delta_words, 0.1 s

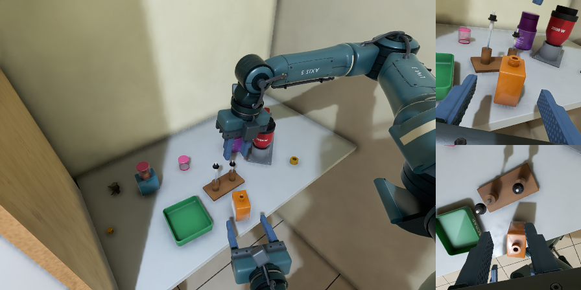R 39 415 433, -14 99 -3, 91 14 39, 38. L 61 514 292, -18 17 97, 98 2 18, 72. Base. Camera 573, -1 67 74, 100 1 0

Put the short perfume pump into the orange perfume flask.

R left 5 down 4 away 28 tipnear 2 cw 24 tipright 4 L right 0 B500500500
